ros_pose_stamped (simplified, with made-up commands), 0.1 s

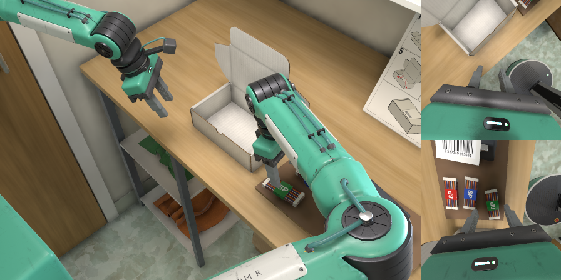R 621 -157 82, 1 -20 -98, -100 -9 0, 61. L 548 132 163, 22 -24 -94, -84 -53 -6, 38. Base. Camera 122 -513 909, 42 50 -76, 69 -72 -9
right_pose: {position: {x: 0.6208, y: -0.1565, z: 0.0818}, orientation: {x: 0.733, y: -0.672, z: 0.072, w: 0.069}}
right_gripper: {position: 0.0606}
left_pose: {position: {x: 0.5479, y: 0.1322, z: 0.1627}, orientation: {x: 0.861, y: -0.480, z: 0.159, w: 0.053}}
left_gripper: {position: 0.0384}
base: {forward: 0.0000, left: 0.0000, turn_left: 0.000}

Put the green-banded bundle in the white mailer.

right_pose: {position: {x: 0.6204, y: -0.1592, z: 0.0796}, orientation: {x: 0.728, y: -0.678, z: 0.073, w: 0.067}}
left_pose: {position: {x: 0.5481, y: 0.1321, z: 0.1631}, orientation: {x: 0.861, y: -0.480, z: 0.159, w: 0.053}}
base: {forward: 0.0001, left: 0.0000, turn_left: 0.000}
